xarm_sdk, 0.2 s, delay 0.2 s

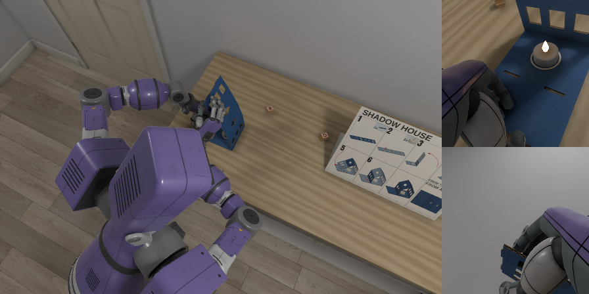R 467 240 265, 63 76 14, 55 -57 61, 31, tips 15 24 124, 21 70 126, 4 69 125, -12 70 122. L 467 303 4, -28 -23 -93, -94 25 22, 19, tips 16 -23 106, 17 -70 107, 6 -44 74, -10 -40 66. Base. Camera 150 -257 1160, 24 34 -91, 77 -64 -3
right.set_servo_cartesian([467.1, 240.2, 264.6, 77.4, -51.1, 150.3])
right.set_gripper_position(270)
right.move_thumb(15.1, 23.9, 124.0)
right.move_index(20.9, 69.7, 125.7)
right.move_middle(4.1, 69.2, 125.4)
right.move_ring(-12.5, 69.7, 121.8)
left.set_servo_cartesian([466.9, 302.5, 4.1, 166.5, -16.5, -101.0])
left.set_gripper_position(168)
left.move_thumb(16.5, -23.1, 106.2)
left.move_index(16.9, -70.2, 107.4)
left.move_middle(6.2, -43.9, 73.9)
left.move_ring(-9.9, -40.0, 65.8)
base.move(0.0, 0.0, 0.0)

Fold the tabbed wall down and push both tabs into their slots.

right.set_servo_cartesian([468.5, 243.6, 265.4, 78.3, -50.3, 149.5])
right.set_gripper_position(140)
right.move_thumb(15.2, 29.8, 125.0)
right.move_index(20.9, 59.8, 125.8)
right.move_middle(4.1, 60.4, 125.4)
right.move_ring(-12.4, 60.9, 121.7)
left.set_servo_cartesian([461.1, 303.6, -8.6, 164.2, -16.5, -100.4])
left.set_gripper_position(219)
left.move_thumb(16.4, -22.9, 106.2)
left.move_index(13.9, -80.9, 112.4)
left.move_middle(6.3, -43.9, 74.0)
left.move_ring(-9.9, -40.0, 65.9)
base.move(-0.2, 0.0, 0.0)
